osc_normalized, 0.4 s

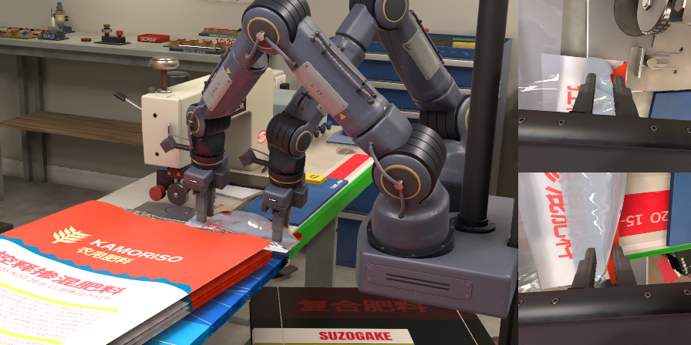R 332 109 19, 13 -21 -97, -3 -98 20, 21. L 503 110 34, 14 -21 -97, -3 -98 21, 22. Base. Camera -225 1556 586, 37 -89 -28, -92 -39 2

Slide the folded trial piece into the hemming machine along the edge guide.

[0.001, -0.014, -0.019, 0.255, 0.002, 0.039, 0.61, 0.003, -0.014, -0.018, 0.260, 0.003, 0.035, 0.60, 0.000, 0.000, 0.000]
